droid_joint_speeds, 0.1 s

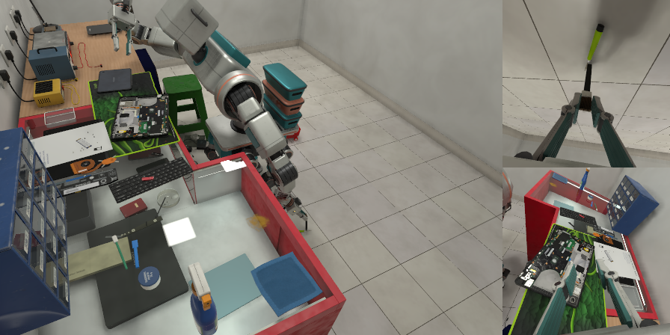R joints 139 44 -41 115 -96 91 -61, 590 -84 1048, 22 81 -54, 83 14 54, 40. L joints 26 47 -83 73 41 -47 -119, -138 451 154, -59 14 -80, -24 -97 0, 21. Torso joints 19. Camera 670 1339 1595, -33 -65 -68, -90 43 3

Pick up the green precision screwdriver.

[0.00, 0.00, 0.00, 0.00, 0.00, 0.00, 0.00, 0.72, 0.06, 0.02, 0.01, 0.06, 0.09, -0.08, -0.02, 0.89, 0.000]
